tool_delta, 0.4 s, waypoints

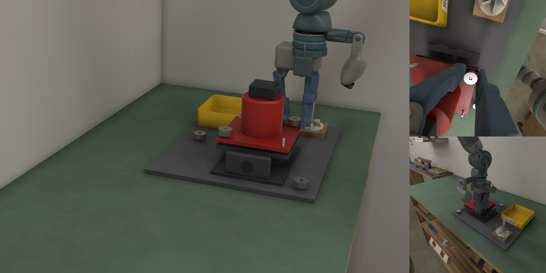R 207 401 1149, 0 100 -1, 93 -1 -37, 25. Camera 488, 1 36 93, 100 -4 0

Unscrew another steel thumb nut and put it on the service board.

R499502501501501512510
